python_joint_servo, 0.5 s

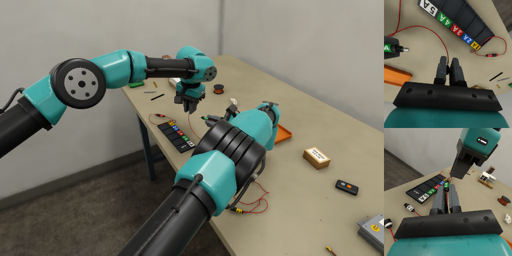R joints 2 75 40 69 84 36, 803 -39 95, -1 100 -2, 86 2 50, 9. L joints -17 72 41 -24 75 24, 829 62 105, 1 7 -100, 2 100 7, 11. Camera 165 -393 600, 67 46 -59, 54 -84 -4
right.servo_j([0.037, 1.305, 0.703, 1.211, 1.458, 0.621])
right.gripper.move(0.009)
left.servo_j([-0.297, 1.256, 0.721, -0.417, 1.312, 0.418])
left.gripper.move(0.011)

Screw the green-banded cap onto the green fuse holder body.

right.servo_j([0.032, 1.285, 0.709, 1.220, 1.457, 0.360])
right.gripper.move(0.000)
left.servo_j([-0.339, 1.221, 0.791, -0.530, 1.373, -0.210])
left.gripper.move(0.000)
